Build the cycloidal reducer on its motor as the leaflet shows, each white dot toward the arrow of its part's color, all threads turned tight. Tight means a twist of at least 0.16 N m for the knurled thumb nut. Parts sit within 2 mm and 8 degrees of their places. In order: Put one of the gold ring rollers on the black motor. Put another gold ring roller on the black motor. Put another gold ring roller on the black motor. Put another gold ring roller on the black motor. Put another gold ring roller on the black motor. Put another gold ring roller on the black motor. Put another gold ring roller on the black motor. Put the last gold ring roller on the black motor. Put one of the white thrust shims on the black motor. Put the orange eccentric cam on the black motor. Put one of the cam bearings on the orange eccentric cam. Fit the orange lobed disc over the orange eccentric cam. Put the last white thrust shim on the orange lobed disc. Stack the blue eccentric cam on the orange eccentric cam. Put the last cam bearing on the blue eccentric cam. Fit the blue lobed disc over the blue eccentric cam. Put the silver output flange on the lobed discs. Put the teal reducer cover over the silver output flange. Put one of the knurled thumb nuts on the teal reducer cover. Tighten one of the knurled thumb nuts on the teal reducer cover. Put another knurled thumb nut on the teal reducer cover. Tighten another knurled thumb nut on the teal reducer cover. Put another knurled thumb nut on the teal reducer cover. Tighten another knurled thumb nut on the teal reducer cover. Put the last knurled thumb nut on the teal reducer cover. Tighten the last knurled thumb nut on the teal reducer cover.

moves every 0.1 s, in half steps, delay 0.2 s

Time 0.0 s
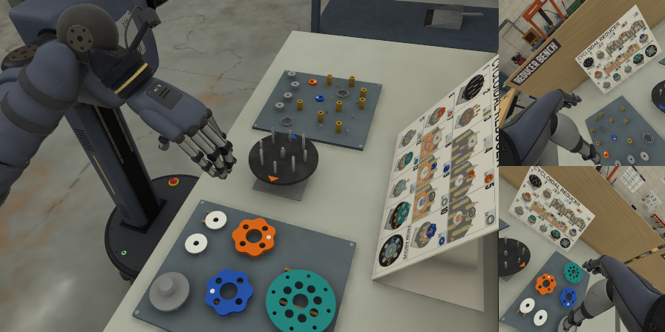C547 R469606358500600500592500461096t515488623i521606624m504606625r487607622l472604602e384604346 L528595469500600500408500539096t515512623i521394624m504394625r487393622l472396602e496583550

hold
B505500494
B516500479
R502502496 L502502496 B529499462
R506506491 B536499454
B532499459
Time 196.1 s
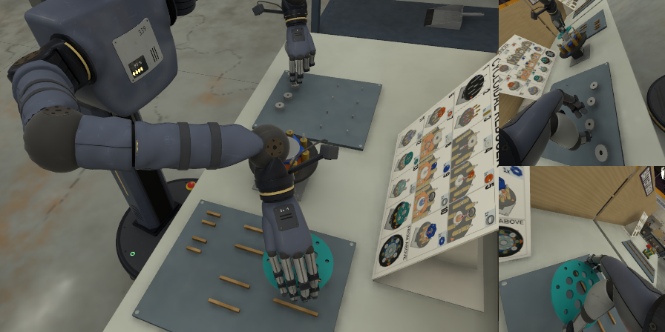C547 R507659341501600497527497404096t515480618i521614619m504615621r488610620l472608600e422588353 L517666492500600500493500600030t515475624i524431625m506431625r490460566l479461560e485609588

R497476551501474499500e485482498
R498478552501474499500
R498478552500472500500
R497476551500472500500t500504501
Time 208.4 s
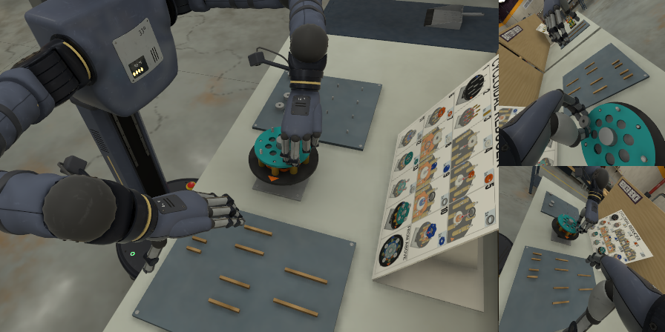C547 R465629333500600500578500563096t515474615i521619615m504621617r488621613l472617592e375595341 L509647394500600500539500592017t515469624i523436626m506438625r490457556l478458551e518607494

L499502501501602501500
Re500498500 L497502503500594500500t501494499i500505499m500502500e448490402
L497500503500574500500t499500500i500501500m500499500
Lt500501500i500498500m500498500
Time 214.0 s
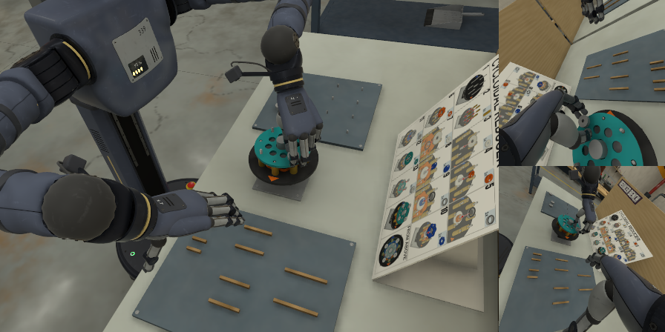C547 R465629333500600500578500563096t515474615i521619615m504621617r488621613l472617592e375595341 L509648394500600501456499590027t515474625i524432626m506433625r490460566l478460557e518598495

L499498499500392500500e465476424
L500498500501392499500
L500500500501392499500
L499502501501404499500t500494500i500506500m501505500e451504421
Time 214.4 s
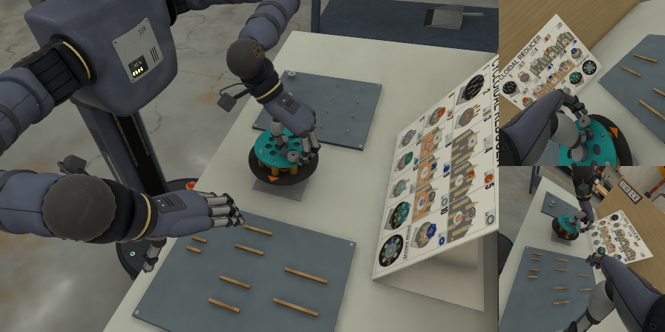C547 R465629333500600500578500563096t515474615i521619615m504621617r488621613l472617592e375595341 L509647394499600499406500533027t515474625i524432626m506433625r491460566l479461559e511594480

L499500501503424500500
L499500501503450500500t500494500i500506500m500505500
Lt500500499i500501500m500505500
L500500503500494500500t501493498i499503499m500503499
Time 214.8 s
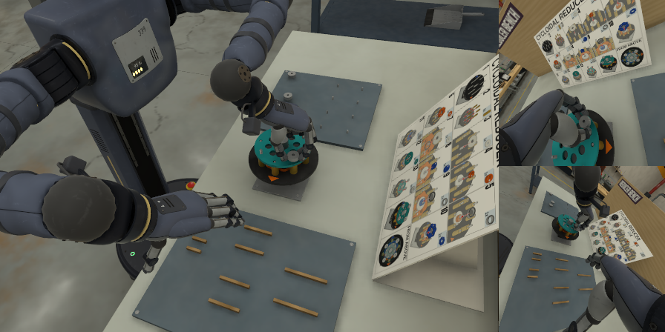C547 R465629333500600500578500563096t515474615i521619615m504621617r488621613l472617592e375595341 L509647394500600500403500476020t514471625i524437626m506436626r491460566l479461559e503595467

Lt502488497i499505498m500504498r499500497l500500498
Lt502483496i499507498m499505497l501500497
L499500501501506501500t502484496r500500497
L499500501501520501500i499507498m499506497r500500497l501499497
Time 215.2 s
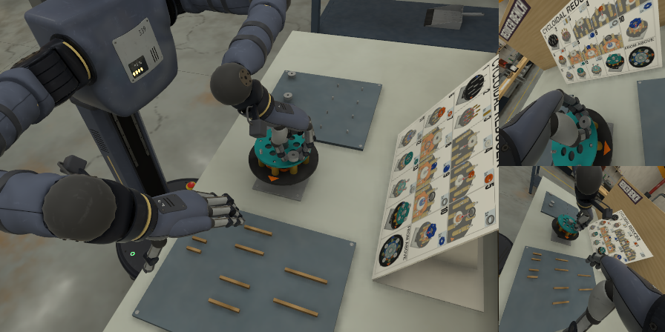C547 R465629333500600500578500563096t515474615i521619615m504621617r488621613l472617592e375595341 L509647394500600500403500475018t515470625i524438626m506437625r490460564l479461558e502596466

L501500501500544500500i499508498
L501500501500576500500t501486496r500500497l500500498e539488559
L501500501500598500500r500500497l500500498
L500500500500608500500e549500588
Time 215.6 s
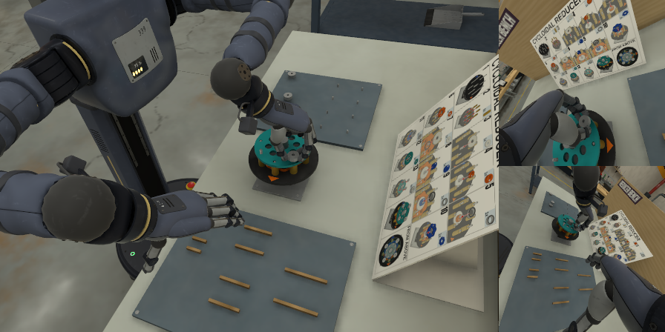C547 R465629333500600500578500563096t515474615i521619615m504621617r488621613l472617592e375595341 L509647394500600500400500507017t515469625i524438626m506437625r490460561l479460555e507594473

L500500500499610501500i498508497r500499498l500499498
L499500501499610501500
L499500501499604501500e527522567
L499500501499596501500r500499499l500499499e517512549
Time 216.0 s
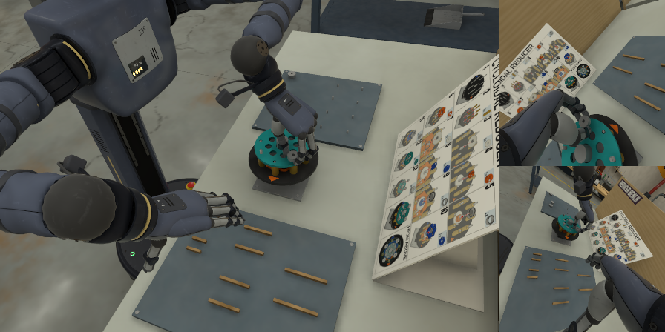C547 R465629333500600500578500563096t515474615i521619615m504621617r488621613l472617592e375595341 L509647394500600501436500577017t515469625i524437626m506437625r490459558l479459552e516597491

L499500501499590501500
L497500500499586501500
L500500500499584501500t501487496r499499499
L499500501501586501500e494536476
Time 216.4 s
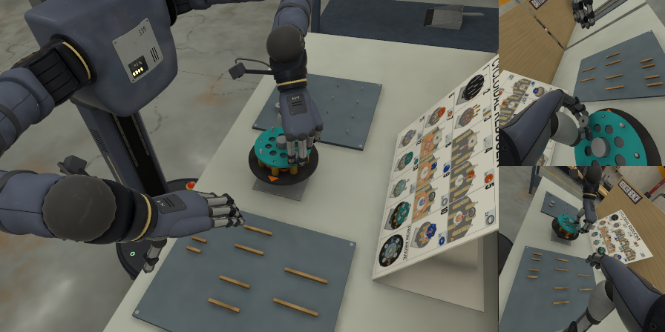C547 R465629333500600500578500563096t515474615i521619615m504621617r488621613l472617592e375595341 L509648394500600500506500600017t515469625i524437625m505437625r490458557l478458551e519602498

L497500500500588500500
L497500500500592500500e481522439
L499500501500598500500
L499500501500602500500t501489497i499506498m501506498r500499499
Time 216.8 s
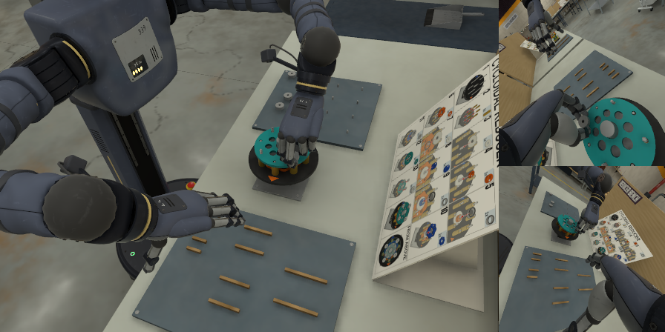C547 R465629333500600500578500563096t515474615i521619615m504621617r488621613l472617592e375595341 L509648394500600500559500581017t514469624i524438625m505437625r490458556l478458551e517608489

L497500500500588500500t500496499i500502499m500502499
Re500498500 L499500501500562500500t500501500i500499500m500499500r500501500e452480425
L499498501501516499500t500501500i500497500m499497500r500501500
L499498501501472499500t500502499i500496500m500496500
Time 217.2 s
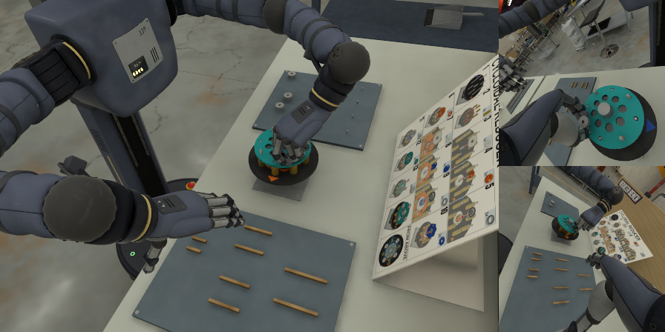C547 R465629333500600500578500563096t515474615i521619615m504621617r488621613l472617592e375595341 L509648394499600500595501531019t514472625i524438625m506437625r490458556l478458551e507608471

L501502501500432497500t500501499i500496500e549506579
L503500503499408499500m500499500
L501498504497400500500t501501500r500500502l500501501e545484596
L499498501499400501500r500501504l500500503
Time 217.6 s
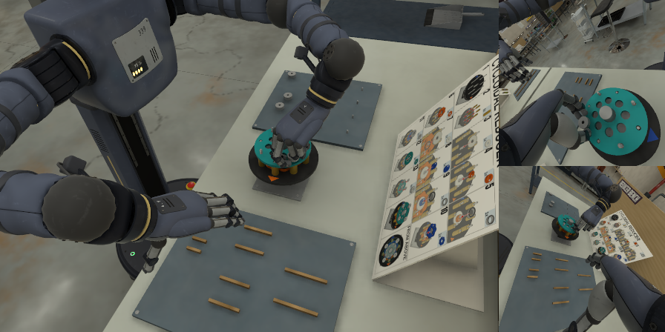C547 R465629333500600500578500563096t515474615i521619615m504621617r488621613l472617592e375595341 L509648394500600501568499573026t514474624i524433625m506433625r490458556l478458551e514608484

L499498499500406500500m501499500l500501503
L500498500499412499500r500501506l501503504
L500500500497416500500l501502504e499438523
L499500501497418500500r500500504l500500502
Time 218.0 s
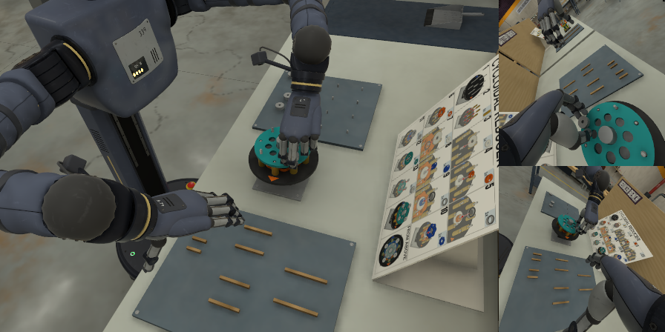C547 R465629333500600500578500563096t515474615i521619615m504621617r488621613l472617592e375595341 L509648394500600501514499599027t515474624i524433625m506433625r490460561l478460555e518599497

L500498500500420500500r500500502l501500502e491470487
L499500499500414500500t500499500r500500502e490496471
L500500497500404500500l500500502
L501500499500398500500
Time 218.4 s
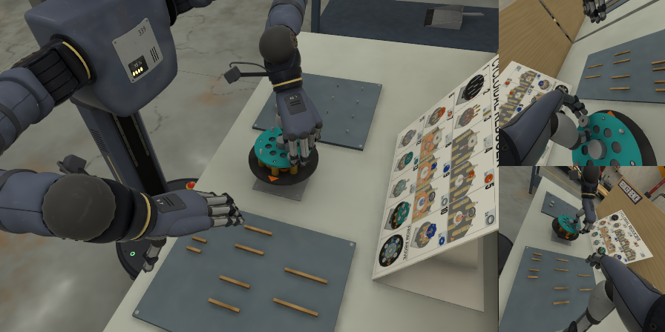C547 R465629333500600500578500563096t515474615i521619615m504621617r488621613l472617592e375595341 L509648394500600500455500589027t515474624i524433625m506432625r490460565l479461558e517592495

L500498500500396500500l500500501e463478426
L499500501500394500500
L499500501501392499500
L499500499503402500500t500496500i500504500m500507500e454524418
